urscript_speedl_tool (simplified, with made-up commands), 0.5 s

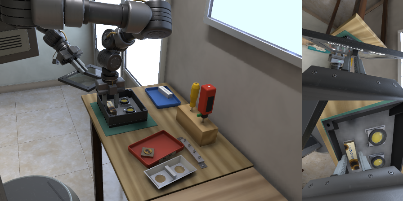R -133 618 993, 1 100 0, 92 -1 40, 36. L -276 536 1154, 70 58 -41, 50 1 86, 11. Base. Camera 658, 3 50 86, 100 -6 0

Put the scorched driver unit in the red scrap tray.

right: speedl(in_tool([0.000, 0.001, -0.031, 0.00, 0.00, 0.00]), a=5)
right: rq_move(204)
left: speedl(in_tool([0.000, 0.000, 0.000, 0.00, 0.00, 0.00]), a=5)
left: rq_move(255)
set_base([0.000, 0.000, 0.000])
